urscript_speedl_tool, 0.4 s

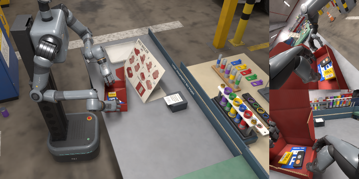R -157 1264 1099, -5 77 64, 100 8 -2, 51, tips 20 14 124, 27 80 124, 6 82 125, -16 84 121. L -189 1199 1258, 22 98 -2, -35 10 93, 44, tips 17 -16 124, 26 -77 125, 6 -77 125, -15 -78 121. Base. Camera 1353, 0 71 70, 100 0 0

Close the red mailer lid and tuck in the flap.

speedl(in_tool([0.000, 0.000, 0.000, 0.00, 0.00, 0.00]), a=5) # right
rq_move(111) # right
set_thumb([0.000, 0.000, 0.000]) # right
set_index([0.000, 0.000, 0.000]) # right
set_middle([0.000, 0.000, 0.000]) # right
set_ring([0.000, 0.000, 0.000]) # right
speedl(in_tool([-0.013, -0.012, -0.079, 0.15, 0.05, -0.68]), a=5) # left
rq_move(136) # left
set_thumb([0.000, 0.000, 0.000]) # left
set_index([0.000, 0.000, 0.000]) # left
set_middle([0.000, 0.000, 0.000]) # left
set_ring([0.000, 0.000, 0.000]) # left
set_base([0.000, 0.000, 0.000])
